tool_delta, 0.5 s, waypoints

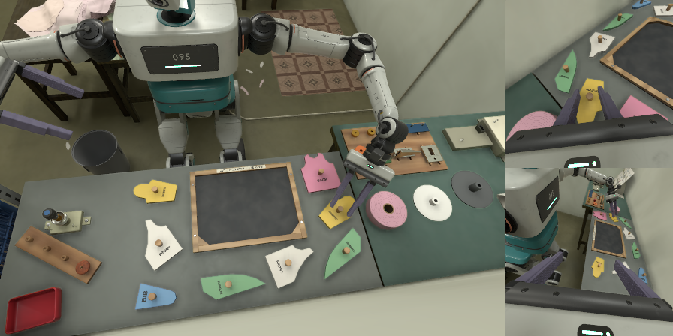R -397 531 405, 77 64 3, 15 -13 -98, 128. L 311 764 261, -36 71 -60, -86 0 52, 44. Base. Camera 805, 5 89 45, 100 -5 0

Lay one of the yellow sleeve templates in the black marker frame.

R500500500 L492500509500500500500
